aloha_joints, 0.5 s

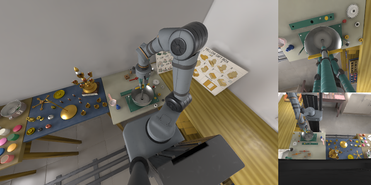R joints 59 -78 10 124 -14 53 -25, 402 -47 223, 0 0 -100, 50 -86 0, 27. Torso joints 803. Base. Head -22 58. Camera 4 143 822, 49 -20 -85, -37 -93 0
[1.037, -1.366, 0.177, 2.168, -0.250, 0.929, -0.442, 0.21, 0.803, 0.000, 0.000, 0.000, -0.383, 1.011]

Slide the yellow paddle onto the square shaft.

[1.054, -1.407, 0.213, 2.247, -0.220, 0.786, -0.376, 0.15, 0.803, 0.000, 0.000, 0.000, -0.381, 1.008]
